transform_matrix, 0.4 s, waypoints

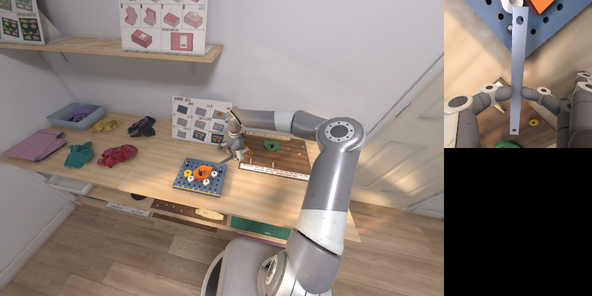R 592 234 83, 0 0 -100, 70 72 0, 12, tips 0 -21 158, 30 108 170, 0 14 160, -30 96 176. Base. Camera 18 174 758, 67 15 -72, 21 -98 0
matrix: -0.715 0.699 0.003 0.592 0.699 0.715 -0.005 0.234 -0.006 -0.001 -1.000 0.083; gripper: 0.012; thumb: 0.000 -0.021 0.158; index: 0.030 0.108 0.170; middle: 0.000 0.014 0.160; ring: -0.030 0.096 0.176
base: 0.000 0.000 0.000

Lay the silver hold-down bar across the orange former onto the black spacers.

matrix: -0.354 0.935 0.000 0.547 0.935 0.354 0.005 0.324 0.005 0.002 -1.000 0.097; gripper: 0.000; thumb: 0.000 -0.015 0.155; middle: 0.000 0.006 0.156; ring: -0.030 0.095 0.176
